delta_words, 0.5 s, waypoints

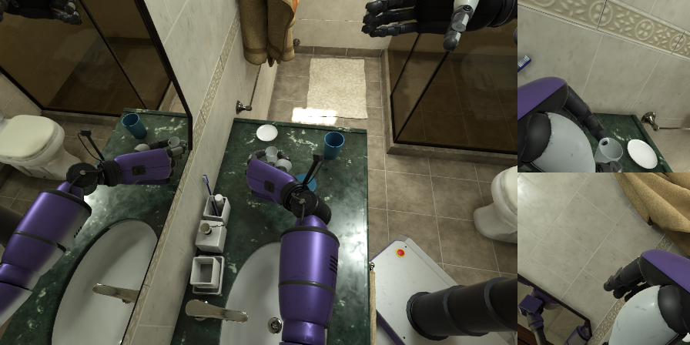R 320 412 617, -74 1 -67, -67 3 74, 168, tips 26 -18 216, 37 182 218, 7 183 219, -22 184 213, -49 181 180. L -12 856 565, 15 57 81, 98 0 -18, 18, tips 27 -54 217, 27 -118 219, 11 -79 110, -18 -74 98, -39 -73 89. Camera 950, -6 87 50, 100 7 0

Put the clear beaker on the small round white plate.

R right 0 tipaway 0t500500500 L left 20 down 1 away 136 cw 8 close 16t501491498i501509498m500500500r500500500l501500500
